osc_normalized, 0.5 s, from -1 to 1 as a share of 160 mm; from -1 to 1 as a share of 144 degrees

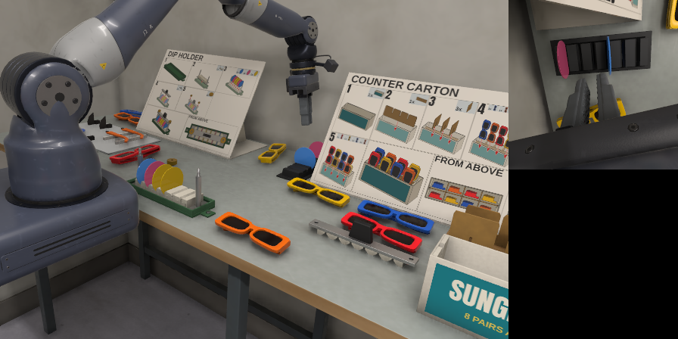R 669 -136 936, 3 -17 -98, -97 -23 1, 12. Base. Camera -250 -661 1180, 75 56 -35, 62 -79 5

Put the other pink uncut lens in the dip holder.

[0.304, -0.079, -0.198, -0.010, -0.002, -0.070, 0.78, 0.000, 0.000, 0.000]
